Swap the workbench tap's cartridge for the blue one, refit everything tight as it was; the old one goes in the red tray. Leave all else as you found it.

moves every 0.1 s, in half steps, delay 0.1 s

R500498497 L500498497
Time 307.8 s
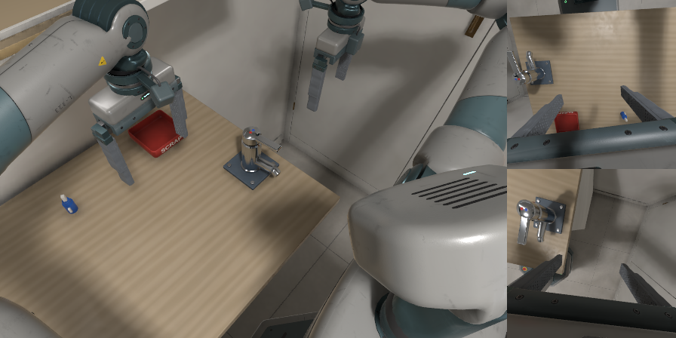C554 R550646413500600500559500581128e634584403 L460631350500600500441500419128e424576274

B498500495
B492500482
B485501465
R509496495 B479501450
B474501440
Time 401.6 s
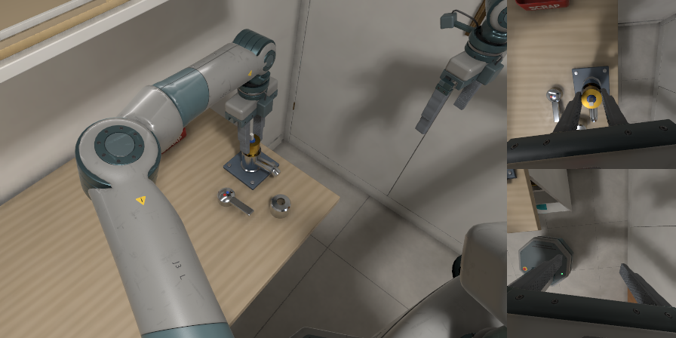C554 R613646393500600500582500557128e690584356 L504670391500600500576500565042e459598319

L499498492500640500500
L499498492500640500500
L498498493500640500500
L498498493500638500500
L498498493500638500500
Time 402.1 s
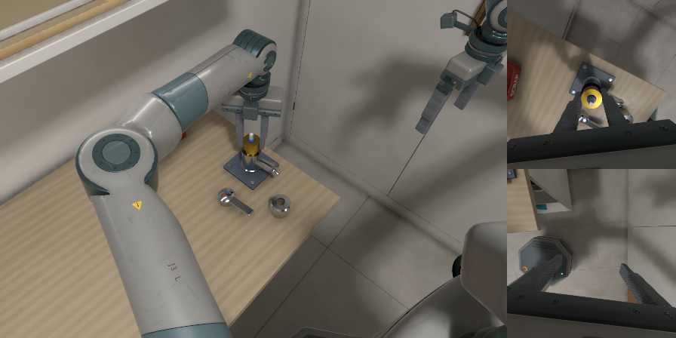C554 R613646393500600500582500557128e690584356 L505670391500600500594500467041e458602319

L496498492500640500500
L496498492500640500500
L495498493500640500500
L495498493499638502500
L495498493499638502500
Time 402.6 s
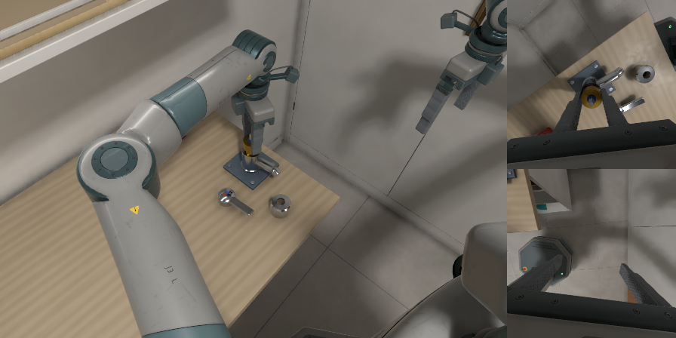C554 R613646393500600500582500557128e690584356 L505671391500600500518500402041e457606320

L495498493499638502500
L497498495500640503500
L495498496502640501500
L495500496502640501500
L495502496500638500500
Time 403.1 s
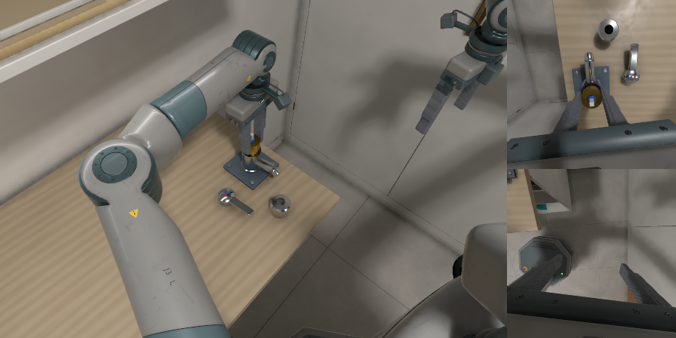C554 R613646392500600500582500557128e690584356 L505671391500600500424500435041e457609320

L495502496502638501500
L495502496502630501500
L497502497500592500500
L497502497500548500500
hold
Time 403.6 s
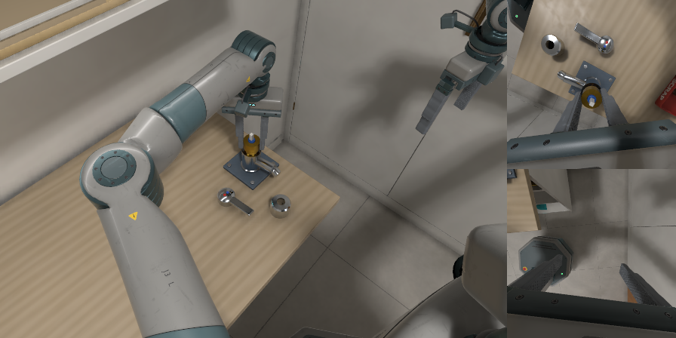C554 R613646392500600500582500557128e690584356 L504671391500600500402500518041e457610320

hold
L498500496500502500500
L498500496500502500513
hold
hold
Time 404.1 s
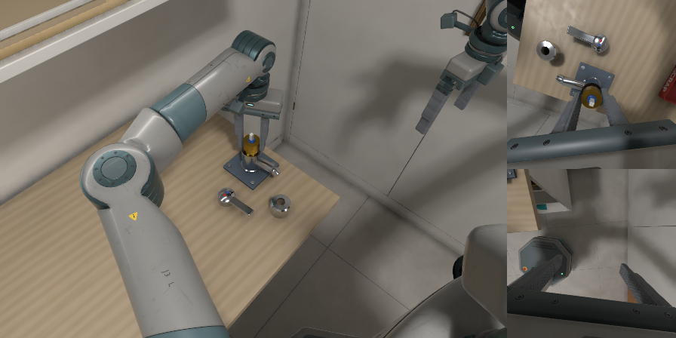C554 R613646392500600500582500557128e690584356 L504671391500600500402500522054e457611320

L500498497
L500498497500492500500
L500496497500454500500
L500496497500410500500e506488502
L500494497502378501500
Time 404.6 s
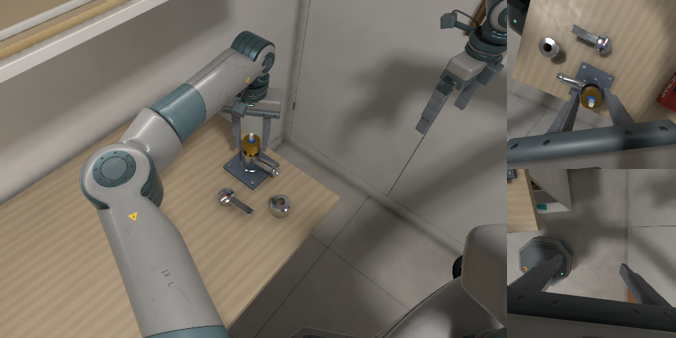C554 R613646392500600500582500557128e690584356 L504671391500600500400500498054e457610320

L500496497502366501500
L500496497500364500500
L500498497501362498500
L500498497501362498500
L500498497500362500500
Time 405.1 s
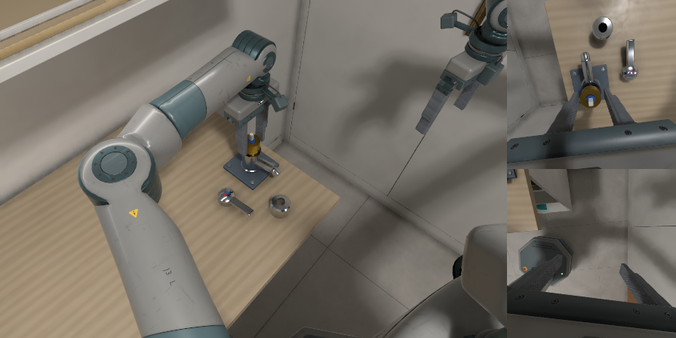C554 R613646392500600500582500557128e690584356 L504671391500600500450500413054e457607320

L500498497500362500500
L500498497500362500500
L500498497501364498500
L500498497501364498500
L500498497501362498500e504480498
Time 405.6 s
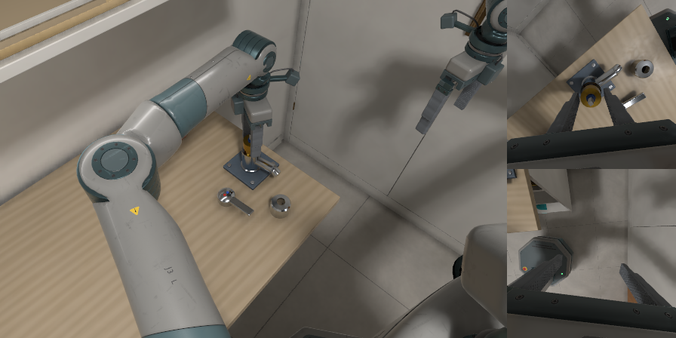C554 R613646392500600500582500557128e690584356 L504671391500600500550500413054e457605319

L500498497500362500500
L500496497500362500500
L500498497500364500500
L500498497500364500500
L500498497500362500500
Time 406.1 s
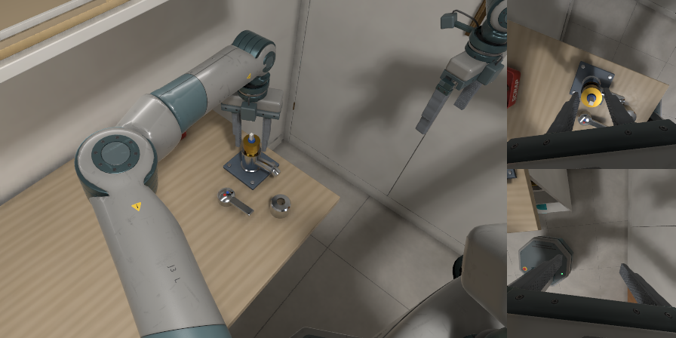C554 R613646392500600500582500557128e690584356 L504671391500600500600500500054e458600319

L500496497500362500500
L498498496500362500500
L500498497502362501500
L500498497502362501500
L500498497500364500500
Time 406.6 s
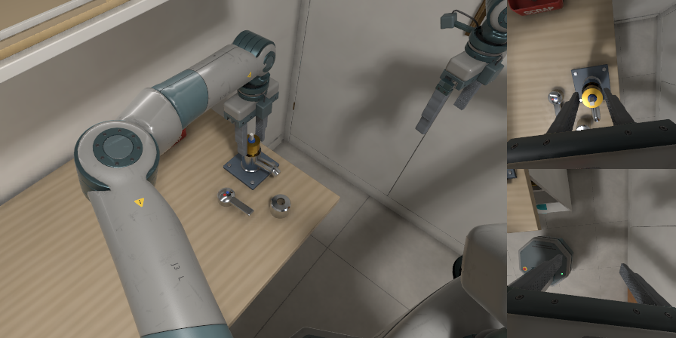C554 R613646392500600500582500557128e690584356 L504671391500600500550500587054e459596319

L498496499500372500500
L500496497500410500500
L498498496500452500500
hold
L500498497
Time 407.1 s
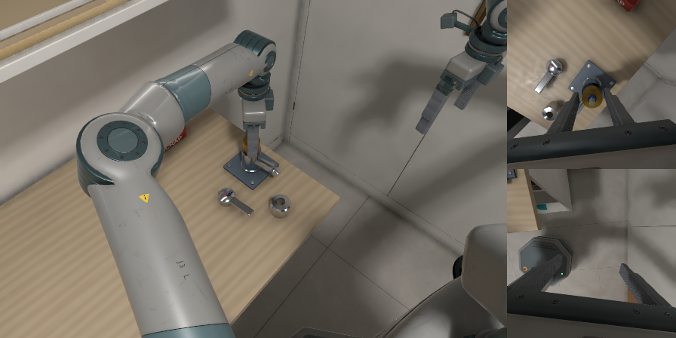C554 R613646392500600500582500557128e690584356 L504671391500600500491500600054e460593318

hold
L500498497500502500460
L500498497500502500460
L500498497500500500460
L499498494500500500490
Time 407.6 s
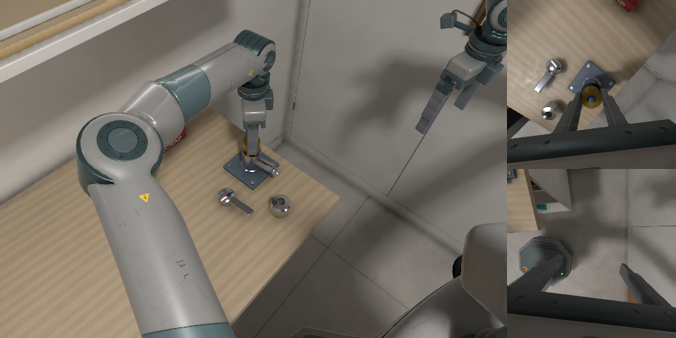C554 R613646393500600500582500557128e690584356 L504671391500600500491500600041e460593318

L499498494500508500490
L499498494500546500490
L499498494500590500500
L499498494500624500500
L499498494500636500500
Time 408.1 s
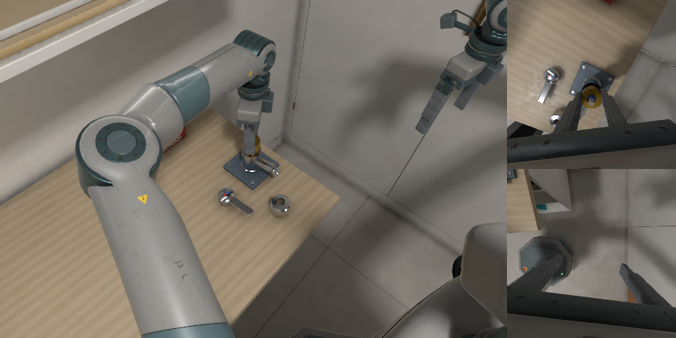C554 R613646393500600500582500557128e690584356 L504671391500600500533500594041e460596319

L499498494500638500500
L499498494500638500500
L499498494500640500500
L498498493500640500500
L498498493500640500500
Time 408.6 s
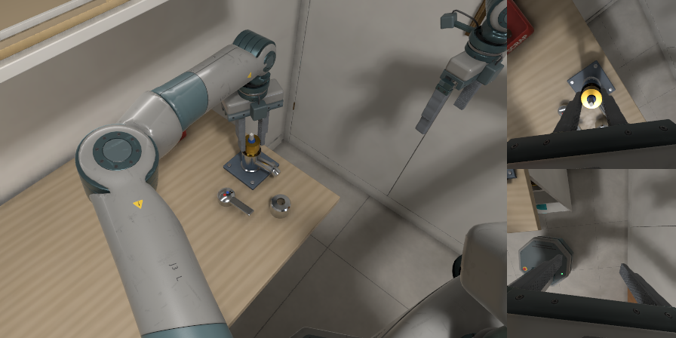C554 R613646393500600500582500557128e690584356 L504671391500600500598500518041e458600319

L498498493500638500500
L498498493500638500500
L498498493500638500500
L496498492500640500500
L496498492500640500500
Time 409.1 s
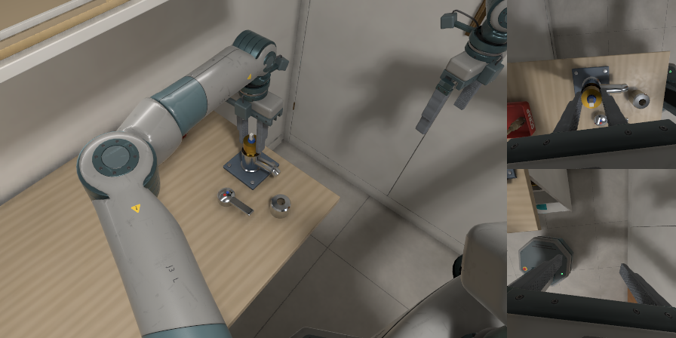C554 R613646393500600500582500557128e690584356 L505671391500600500565500424041e458604320

L495498493500640500500
L495498493500638500500
L495498493500638500500e502506501
L497498495500638500500e503506503
L497498495500640500500
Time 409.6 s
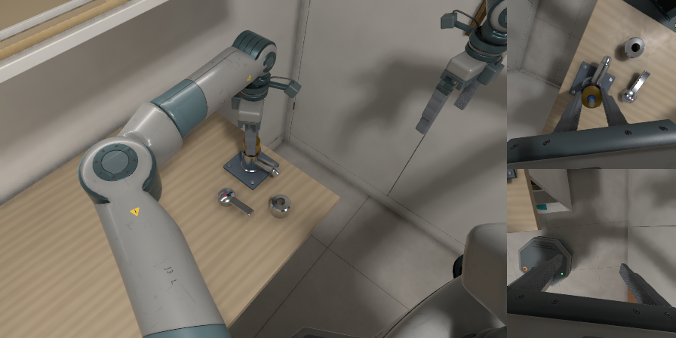C554 R613646392500600500582500557128e690584356 L505671391500600500467500405041e457607320

L495500496500640500500
L495500496500640500500
L495502496502638501500
L495502496502638501500
L495502496500632500500
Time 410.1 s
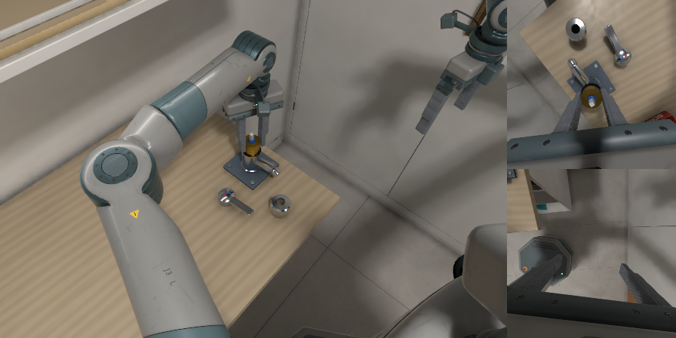C554 R613646392500600500582500557128e690584356 L505671391500600500402500481041e457609320

L497502497500592500500
L498502496500548500500
hold
hold
hold
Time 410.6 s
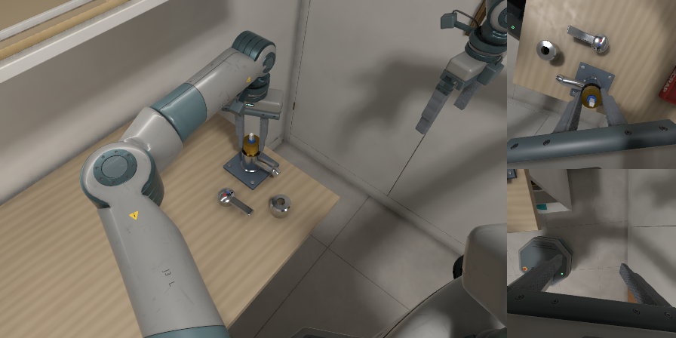C554 R613646392500600500582500557128e690584356 L504671391500600500402500521041e457610320

L498502496500502500513
hold
hold
hold
L500496497502492501500
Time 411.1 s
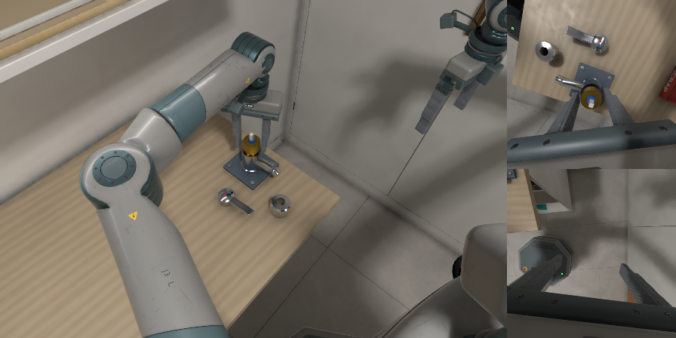C554 R613646392500600500582500557128e690584356 L504672391500600500402500522054e457610320

L500496497500454500500
L500494497500410500500
L500494497500378500500
L500496497500366500500
L500498497500362500500
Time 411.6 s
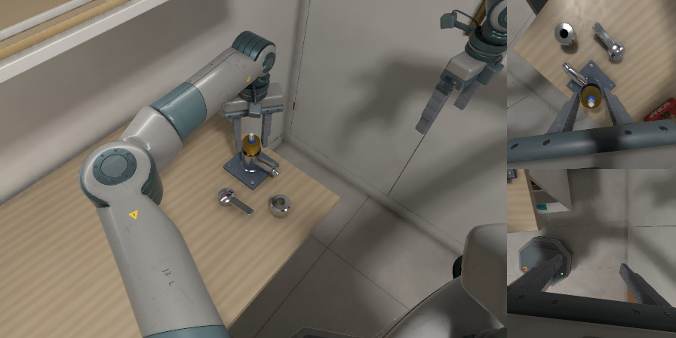C554 R613646392500600500582500557128e690584356 L504671391500600500409500459054e457609320

L500498497500362500500
L500498497500362500500
L500498497501362498500
L500498497503362500500
L500498497502364501500e506484499
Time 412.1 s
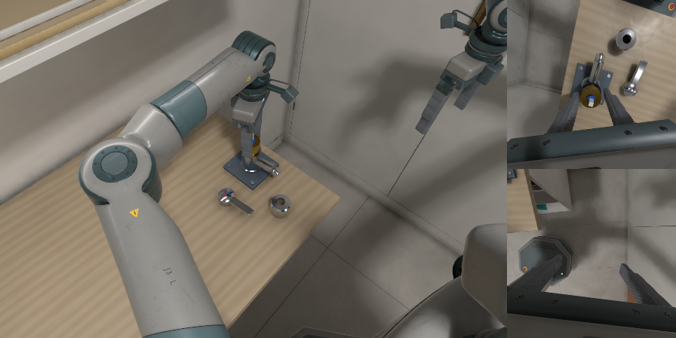C554 R613646392500600500582500557128e690584356 L504671391500600500490500401054e457607320

L500498497500364500500
L500496497500362500500
L500498497501362498500
L500498497500362500500
L498498496500364500500
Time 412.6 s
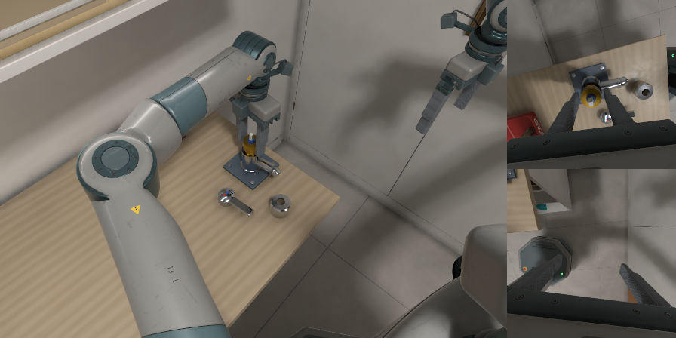C554 R613645392500600500582500557128e690584356 L504671391500600500581500441054e458603319

L500498497500364500500
L500498497500362500500
L500498497501362498500
L500498497502362501500
L498496499502362501500e510478500
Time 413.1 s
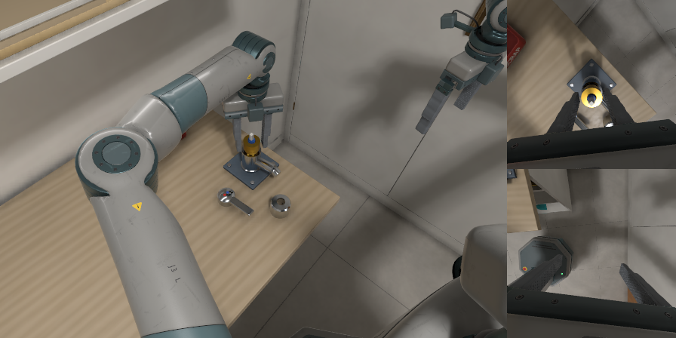C554 R613646392500600500582500557128e690584356 L504671391500600500591500541054e458600319

L500496497500364500500
L500498497500364500500
L500498497500362500500
L500498497500370500500
L498498496500408500500
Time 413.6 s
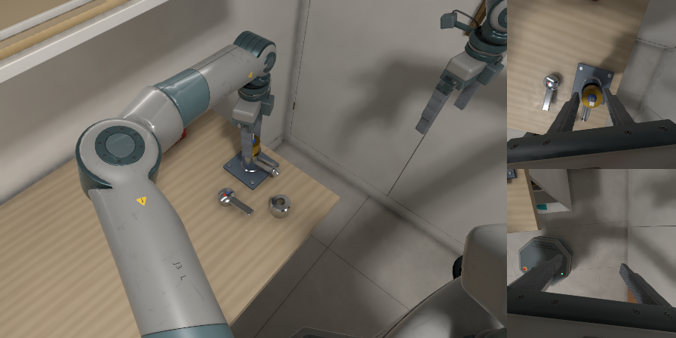C554 R613646392500600500582500557128e690584356 L504671391500600500512500599054e460595319

hold
L498498496
hold
hold
L500498497500500500460
L500498497500500500460
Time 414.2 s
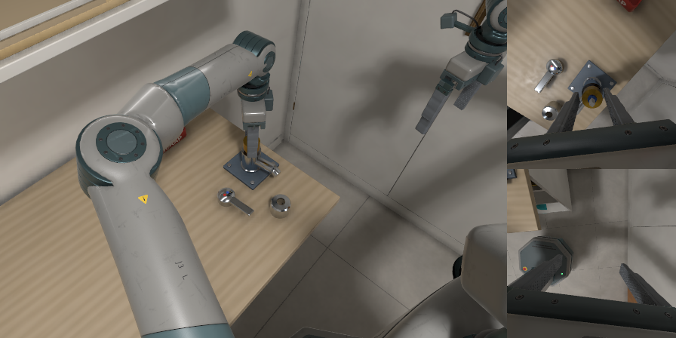C554 R613646392500600500582500557128e690584356 L504671391500600500491500600054e460594318

L501498496500500500460
L501498496500500500490
L501498496500508500490
L501498496500546500490
L501498496500590500500
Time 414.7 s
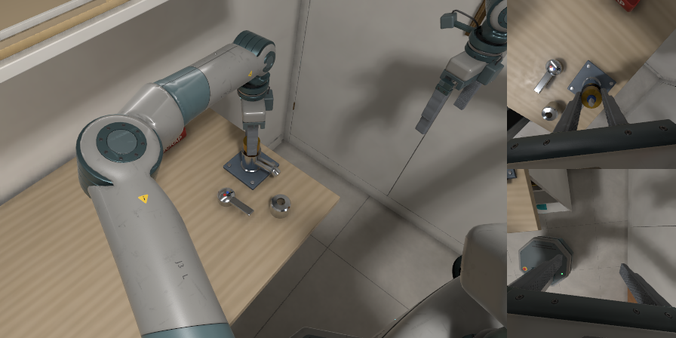C554 R613646392500600500582500557128e690584356 L504671391500600500499500600042e460595318

L499498494500622500500
L499498494500636500500
L501498493500640500500
L501498493500640500500
L501498493500640500500
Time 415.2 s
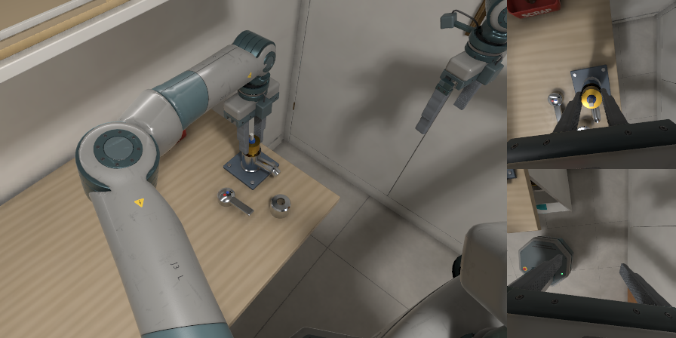C554 R613646393500600500582500557128e690584356 L504671392500600500582500557042e459599319

L499498492500638500500
L499498492500638500500
L499498492500640500500
L499498492499640502500
L496498492499640502500
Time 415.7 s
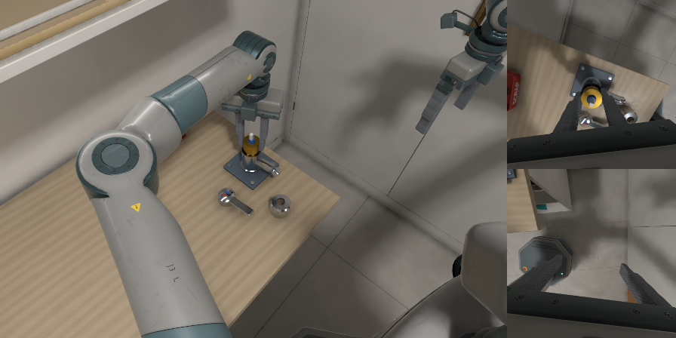C554 R613646393500600500582500557128e690584356 L505671392500600501590500457042e457604319

L496498492499638502500e503514505
L496498492499638502500e503508503
L495498493499638502500
L495498493499640502500
L495498493500640503500
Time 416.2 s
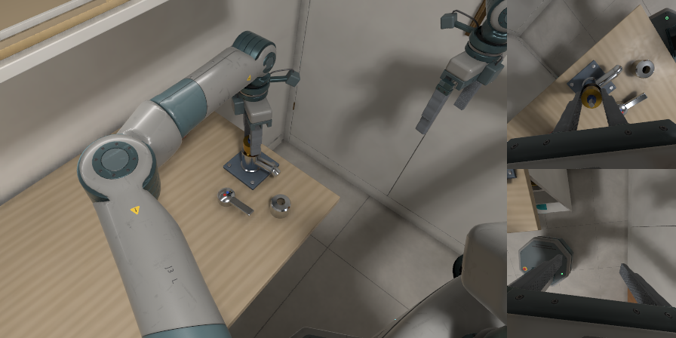C554 R613646392500600500582500557128e690584356 L505671391501600500508500400042e457606320

L495498493502640501500
L494498495502638501500
L495500496502638501500
L499502494500642500500
L499502492500646500500
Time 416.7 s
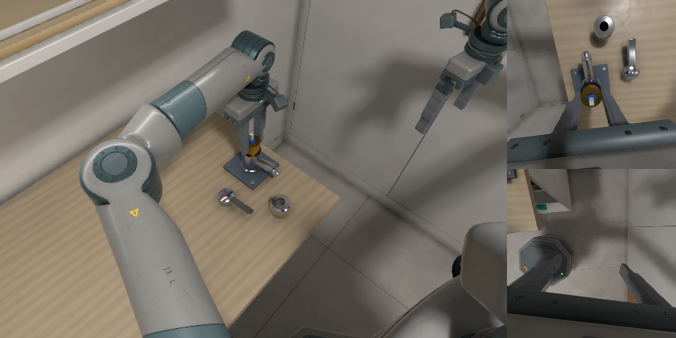C554 R613646393500600500582500557128e690584356 L504671391500600500419500441042e457609320

L498502493500646500500
L497502495502638501500
L497502497502598501500
hold
L498500496500520500500
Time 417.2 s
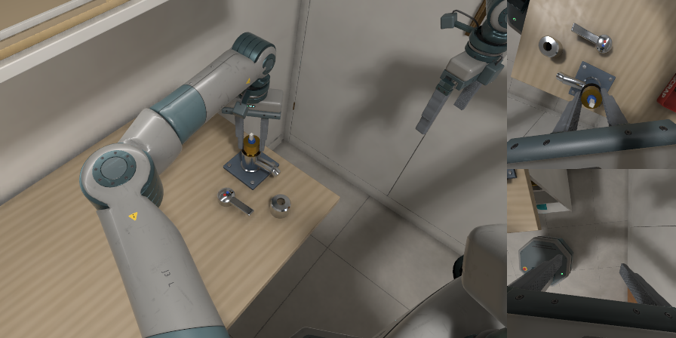C554 R613645392500600500582500557128e690584356 L504672391500600500402500518042e457611320

hold
hold
L498500496500506500513
hold
hold
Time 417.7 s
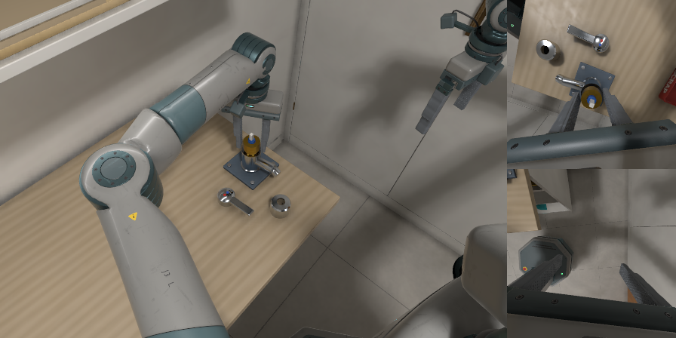C554 R613646392500600500582500557128e690584356 L504672391500600500402500521054e456611320

hold
L500494497
L500474497
L501454496500500500518
L508444481500494500500
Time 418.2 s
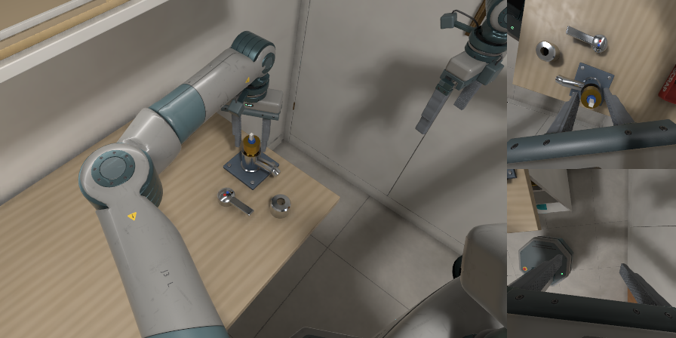C554 R613646392500600500582500557128e690584356 L504668391500600500402500522054e457609320

L516454461500488500500
L531478434500478500500
L543502413500470500500
L551526400500462500500
L557542396498458499500
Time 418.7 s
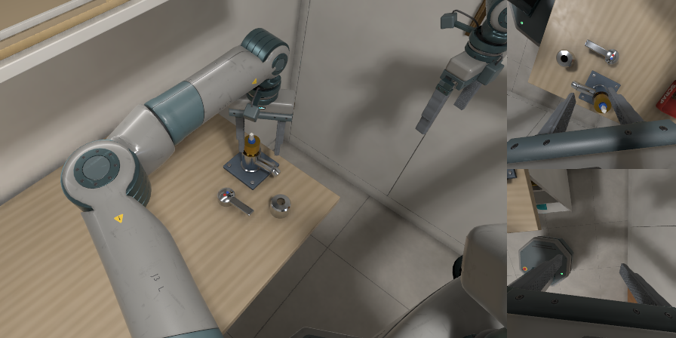C554 R613645392500600500582500557128e690584356 L511665377500600501400499505072e452606316

L555554398498458499500e485516493
L553560407498462499500
L541560425498470499500
L529554446498478499500
L514536470
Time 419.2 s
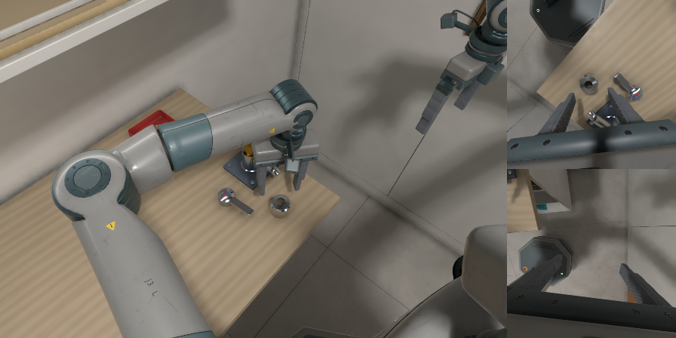C554 R613645392500600500582500557128e690584356 L522677359499600501402500479072e449610315

L506518487498494499500
hold
hold
L500498497
L500502497
L500526497
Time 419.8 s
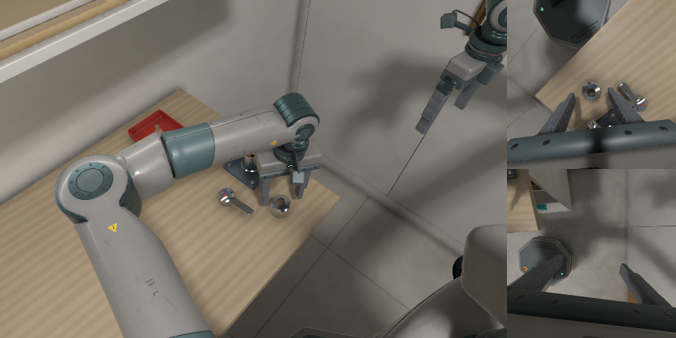C554 R613646392500600500582500557128e690584356 L523680358500600500403500476072e449612315

L500552497
L500564497
L498558499
L500536497
L500516497
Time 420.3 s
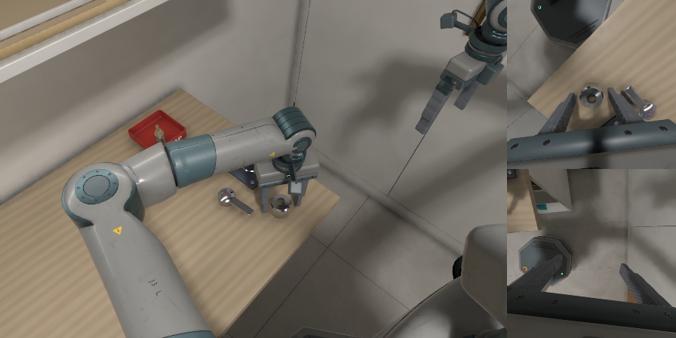C554 R613646392500600500582500557128e690584356 L523691358500600500403500476072e449619316

hold
L500498497500500500460
L498498499500500500460
L498498499500500500460
L500498497500500500490
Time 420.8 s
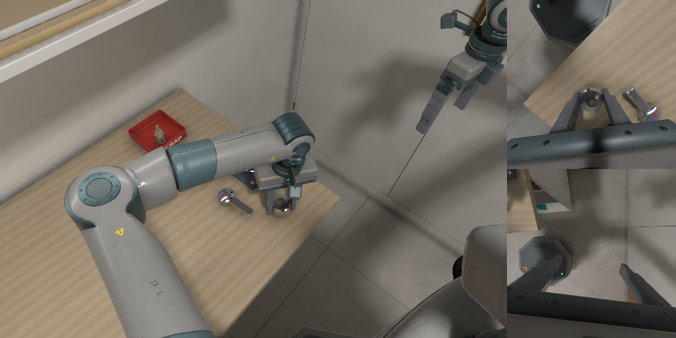C554 R613646392500600500582500557128e690584356 L523692358500600500403500476048e449619316

L500494497500500500490
L497472500502500501490
L495444506502498501500
L483414520500490500500
L472394534500484500500
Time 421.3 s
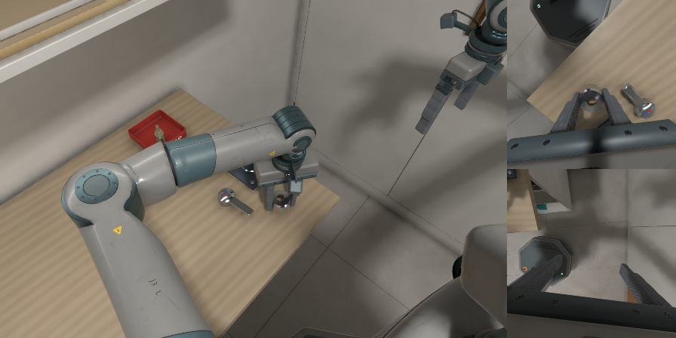C554 R613646392500600500582500557128e690584356 L522684360499600500403500474048e449614316

L461390551500476500500
L456394563500472500500
L456400575500466500500
L454408584502466501500
L454422591502466501500
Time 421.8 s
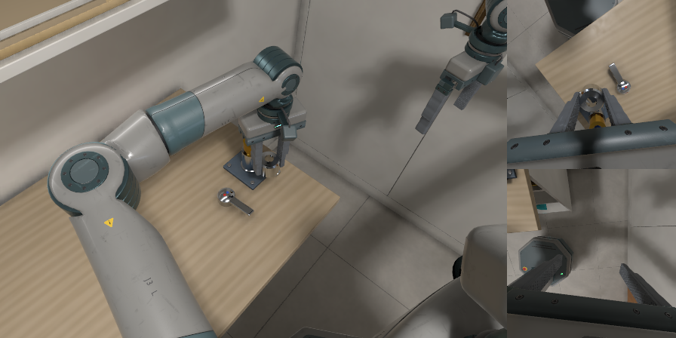C554 R613646392500600500582500557128e690584356 L512662374500600499411500454048e452602315

L454440591503470500500
L461470579503476500500
L470498558503484500500
L483510533
L491508514502496501500
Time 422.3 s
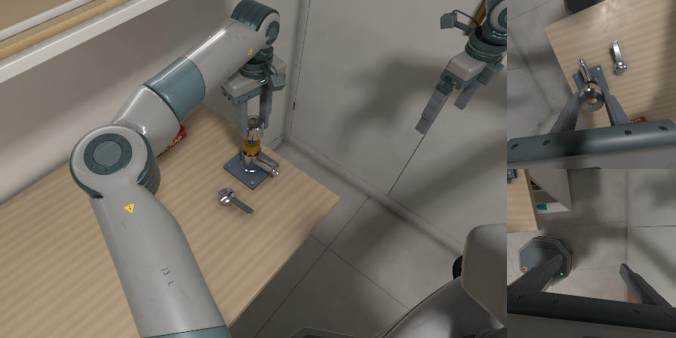C554 R613646393500600500582500557128e690584356 L505656390501600499420500440048e459600319

hold
hold
hold
L501516498
L501532498
L501546498
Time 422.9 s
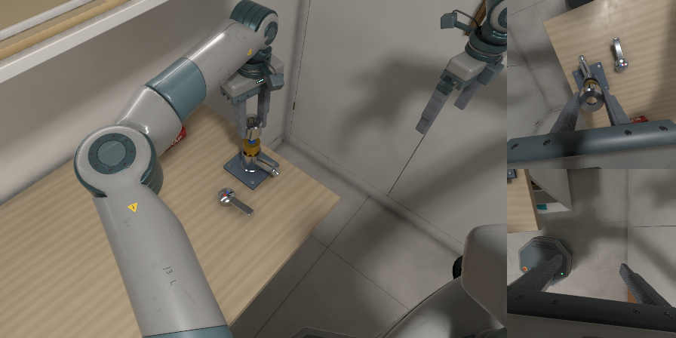C554 R613645392500600500582500557128e690584356 L505657391500600500421500439048e459601320

L501548498
L500548497
L501546496
L500546497
L500544497
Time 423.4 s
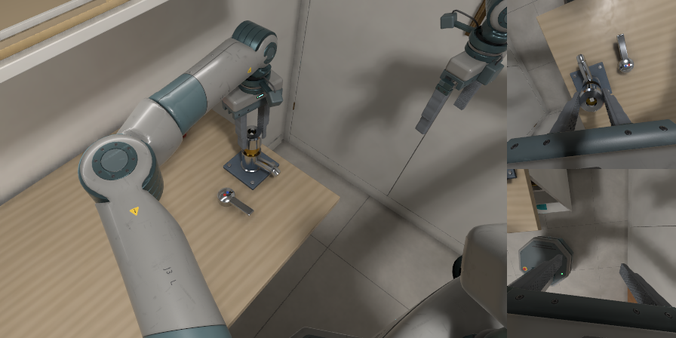C554 R613645392500600500582500557128e690584356 L505668391500600500421500439048e458607320

L500538497e500518503
L500534497
L500534497
L500544497
L500546497
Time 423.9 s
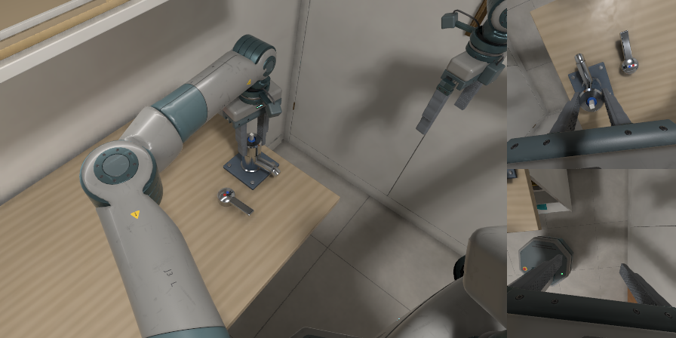C554 R613645392500600500582500557128e690584356 L505673391500600501421500439048e457609320

hold
hold
L500532497
L500518497
L500506497
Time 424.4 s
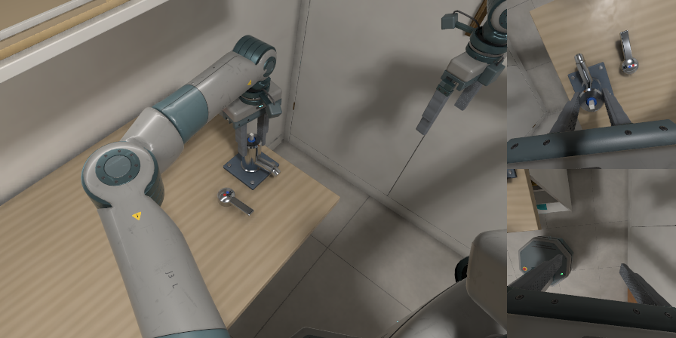C554 R613646392500600500582500557128e689584356 L505673391500600500421500439048e457609320

L500494497
L500492497
hold
hold
hold
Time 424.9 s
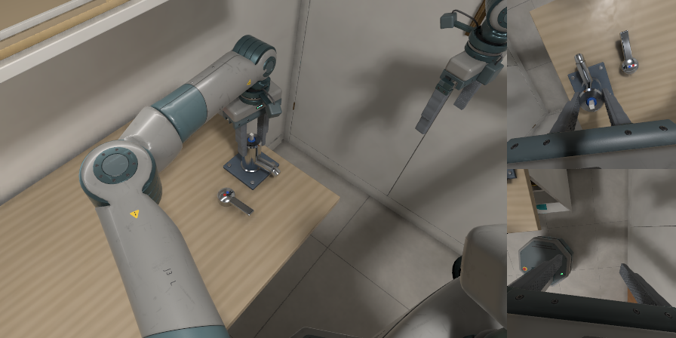C554 R613645392500600500582500557128e690584356 L505673391500600500421500439048e457609320

hold
L500492497500500500516
hold
hold
L501498496
L500484497
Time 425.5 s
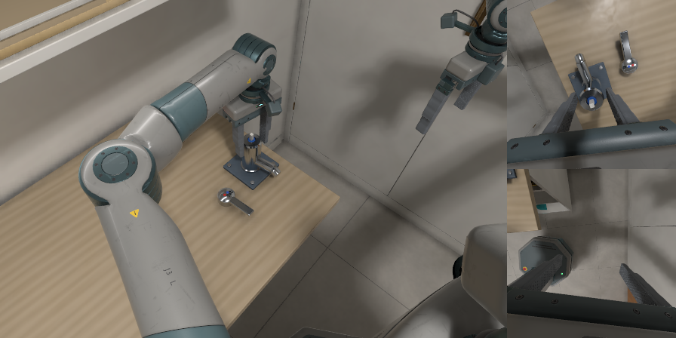C554 R613645392500600500582500557128e690584356 L505672391500600500421500439064e457608320

L500458497
L499434489
L499422476500498500500
L492436452500494500504
L484460425500490500500
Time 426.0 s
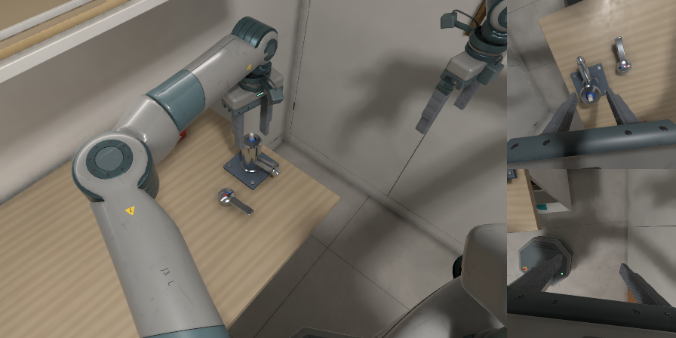C554 R613645392500600500582500557128e690584356 L505660388500600500421500438068e456601318

L468498406500486500500
L452534404500484500500
L441568415498482499500
L438592431498482499500
L444598449498484499500
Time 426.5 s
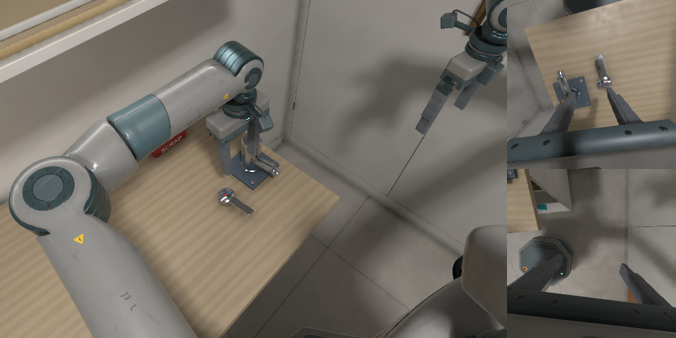C554 R613645392500600500582500557128e690584356 L495668370500600501429500429068e438605305

L460590464498488499500
L475564480498492499500e480536486
L489536488e491514492
L497512495500498500500e498504499
hold
